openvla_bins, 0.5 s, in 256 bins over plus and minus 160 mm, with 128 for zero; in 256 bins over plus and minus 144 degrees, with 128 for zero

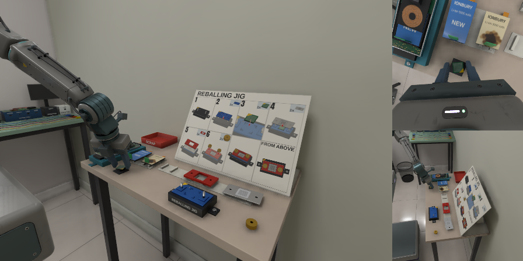R -261 117 652, 7 80 60, 98 5 -17, 40. Base. Camera 1118, 0 -96 -28

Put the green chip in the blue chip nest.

128 117 125 128 128 128 53 128 128 128
